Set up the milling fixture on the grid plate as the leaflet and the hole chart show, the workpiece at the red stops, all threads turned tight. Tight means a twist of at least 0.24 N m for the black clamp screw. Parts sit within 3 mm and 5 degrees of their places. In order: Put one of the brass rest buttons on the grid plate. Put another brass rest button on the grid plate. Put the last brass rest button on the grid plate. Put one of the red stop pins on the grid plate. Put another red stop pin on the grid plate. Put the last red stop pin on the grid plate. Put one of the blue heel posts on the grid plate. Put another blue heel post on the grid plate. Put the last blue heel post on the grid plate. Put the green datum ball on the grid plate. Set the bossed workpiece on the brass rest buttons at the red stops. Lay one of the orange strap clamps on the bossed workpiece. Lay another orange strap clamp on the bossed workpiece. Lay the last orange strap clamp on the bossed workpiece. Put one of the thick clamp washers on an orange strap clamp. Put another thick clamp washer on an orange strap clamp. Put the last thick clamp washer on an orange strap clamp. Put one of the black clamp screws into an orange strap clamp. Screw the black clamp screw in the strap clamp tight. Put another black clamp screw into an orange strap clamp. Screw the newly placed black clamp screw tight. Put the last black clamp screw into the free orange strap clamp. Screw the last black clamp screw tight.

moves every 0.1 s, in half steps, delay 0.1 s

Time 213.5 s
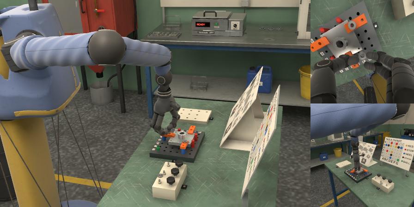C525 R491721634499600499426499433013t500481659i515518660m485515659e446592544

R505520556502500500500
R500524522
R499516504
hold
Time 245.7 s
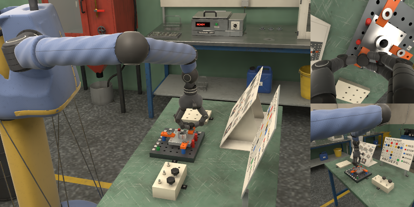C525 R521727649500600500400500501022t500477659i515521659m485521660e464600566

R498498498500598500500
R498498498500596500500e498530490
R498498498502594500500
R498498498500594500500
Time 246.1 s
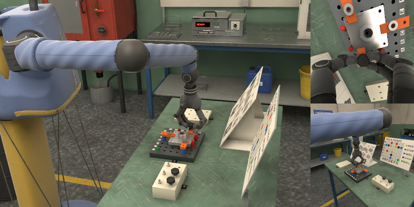C525 R521727649500600500426500568022t500477659i515521659m485521660e463606564

R496498499500596500500e499524496
R496500499500594500500
R496500499500594500500
R496498499500596500500
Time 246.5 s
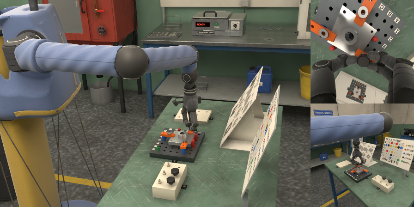C525 R521727649500600500489500599022t500477659i515521659m485522660e463611563

R496500501500596500500e499524492
R498500500500594500500
R498498500500594500500
R496500501500594498500e499524494
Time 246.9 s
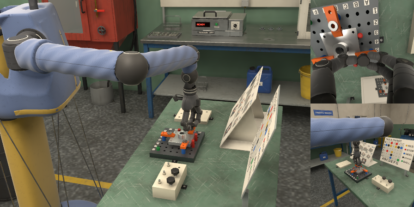C525 R520727649500600500558500581022t500478659i515522659m485522660e463616562

R498500500500590498500e500502498
R498498500500588500500
R498498500500590500500e502496500
R498500500502592500500
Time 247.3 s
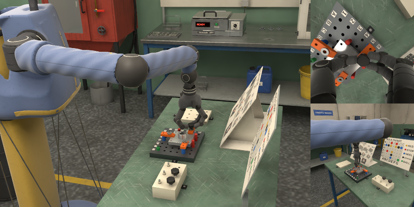C525 R520727649500600499597500526022t500478659i515522659m485521660e463619561

R498500500502578500500t500503498i500497500m500496499
R498498500500542500500t500501500i500499500m500499500e502498500
R498500498500506500500t500499500i500501500m500502500e501470506
R498500500500482500500t500498500i500503500m500503500e503474504
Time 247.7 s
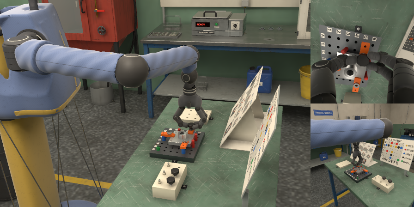C525 R520727650500600500598500482023t500476659i515522659m485521660e463619562

R498498500500460500500t500498500i500504500m500504500
R498496500500430500500
R496500501500410500500t500499499i500500499m500502500
R500494502500404500500
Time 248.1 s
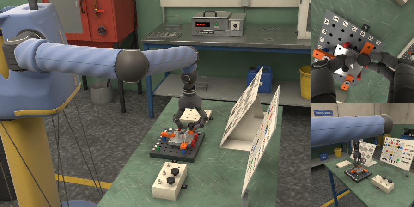C525 R520727649500600500598500520029t500474659i515526659m485525660e463614562

R500496502500406500500
R498498502500406500500i500498500
R498496502500406500500i500498500e501474506
R500496502498406500500i500498500
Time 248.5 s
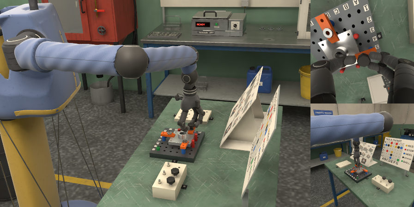C525 R521727649500600500553500585030t500473658i515525659m485525660e463608563

R500496500498404500500
R500496502500406500500
R500498502500404500500e501478506
R500498502500402500500
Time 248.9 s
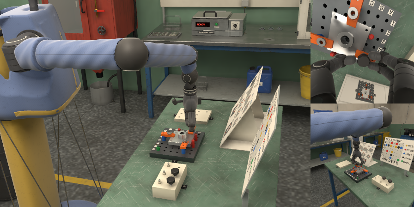C525 R521727649500600500492500600029t500473658i515524659m485525660e463605564

R501496504500402500500i500500499e505472515
R499496504500402500500i500499500
R500496502500402500500
R498498502500402500500e502474514
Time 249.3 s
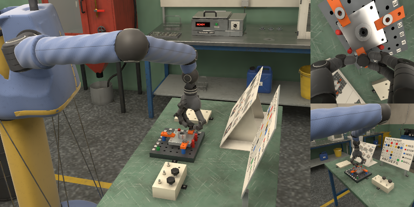C525 R521727649500600500420500561029t500473658i515524659m485526660e464597568

R498496502500402498500
R499494504498400498500i500501500
R497496505498400500500e503468520
R499498506500400500500
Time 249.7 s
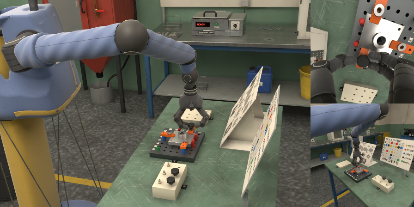C525 R521727649500600499400500499030t500473658i515524659m485526660e464591570

R499498504500402500500
R496496503500404500500e501470520
R496496503500400500500t500499500
R499496504500402500500
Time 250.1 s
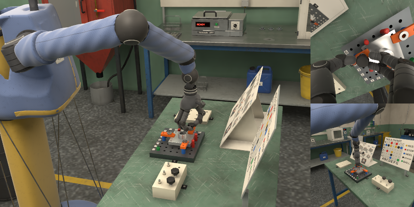C525 R521727649500600500427500431030t500473658i515525659m485526660e465584575

R497496505498402500500e502470526
R496496503500402500500
R496498503500400500500i500501500m500501500e501466528
R496496501500402500500
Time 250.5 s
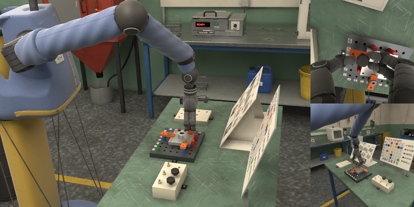C525 R521727650500600500503500400031t500472658i515525659m485526660e465574582

R496496503500410500500t500505501i500496501m500495501e501482520
R498498500500430500500m500495500e501510492
R498498500500454500500t500505500m500495500e502530477
R498498500t500498500i500501500m500495500
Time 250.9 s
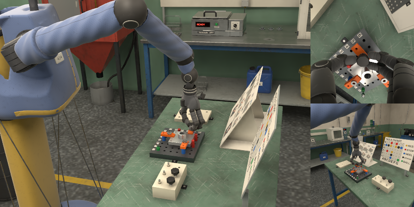C525 R520727650500600500554500416024t500476659i515522660m485522660e464573582

R498498500500496498500t500501498i500499499m500499499
Rt500504497i500497498m500498498
hold
R499496504500516500500m500499499
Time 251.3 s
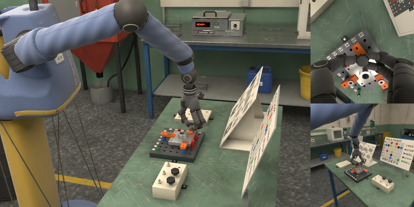C525 R520727649500600500556500417024t500475658i515522659m485521659e464574581

R500496502500556500500
R500496502500588500500i500497499m500497499
R500498502500598500500t500504498
R500498502500602500500t500505498i500496499m500496499
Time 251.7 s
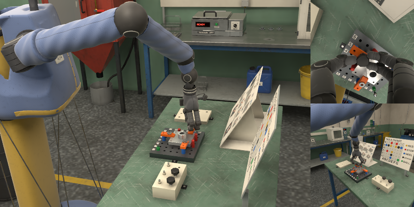C525 R521727650500600500503500400023t500476658i515521659m485521659e464580577

R500498502500602500500t500506498m500496499e503540481
R500498502500600500500i500496499
R500498500500600500500m500495499
R500498500500600500500e501538484
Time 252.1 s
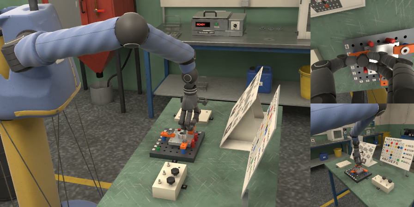C525 R521727650500600500440500420022t500476658i515521660m485521660e465586574

R500498500500600500500
R500498500500598500500
R498498500500598500500e500534486
R498498500500598498500
